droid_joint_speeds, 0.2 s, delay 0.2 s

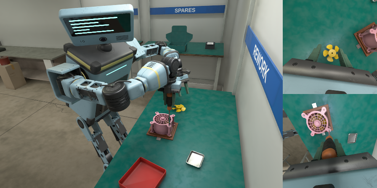R joints 115 6 -82 85 -90 101 -24, 472 29 232, 4 -4 -100, 97 25 3, 31. L joints 59 86 -49 132 -110 57 21, 419 339 124, 43 -23 -87, -46 -89 0, 55. Torso joints 450. Base. Camera 853 -707 751, -53 69 -49, 81 58 -6

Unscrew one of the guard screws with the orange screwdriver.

[0.09, -0.02, -0.10, -0.07, 0.15, -0.03, 2.14, 1.00, 0.01, 0.00, 0.01, 0.00, 0.01, 0.01, 0.00, 0.50, -0.003, 0.000, 0.000, 0.00]
